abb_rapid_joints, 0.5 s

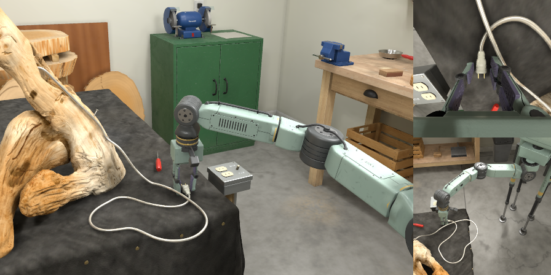R joints 50 97 -85 56 89 -95 60, 854 -267 820, 6 -7 -100, 81 58 1, 34. Torso joints 547. Camera 480 791 1447, 26 -88 -39, -96 -29 3
MoveAbsJ [50.2,97.3,-85.4,55.7,88.8,-95.0,60.0], vmax, fine, tool0;
g_MoveTo 34.1;
Set_torso [546.7];

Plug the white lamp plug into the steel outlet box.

MoveAbsJ [52.1,96.8,-84.9,60.7,89.0,-95.3,63.1], vmax, fine, tool0;
